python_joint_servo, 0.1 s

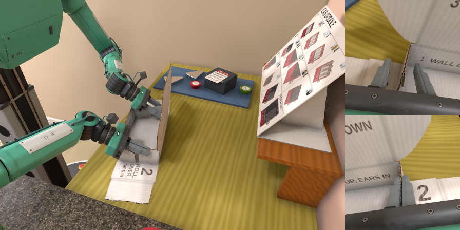R joints 42 41 -91 114 -23 -65 93, 549 -120 62, 87 16 -46, 18 -98 0, 2. L joints 11 26 -55 114 -27 -76 71, 519 125 44, 81 12 -58, 16 -99 2, 42. Torso joints 813. Base. Camera 771 -601 617, -21 76 -61, 96 27 0
right.servo_j([0.741, 0.721, -1.592, 1.983, -0.398, -1.130, 1.624])
right.gripper.move(0.002)
left.servo_j([0.190, 0.458, -0.955, 1.985, -0.468, -1.329, 1.247])
left.gripper.move(0.042)
torso.move(0.813)
base.move(0.000, 0.000, 0.000)

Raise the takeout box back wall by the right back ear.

right.servo_j([0.738, 0.721, -1.591, 1.981, -0.408, -1.131, 1.630])
right.gripper.move(0.000)
left.servo_j([0.177, 0.451, -0.964, 1.984, -0.506, -1.333, 1.263])
left.gripper.move(0.002)
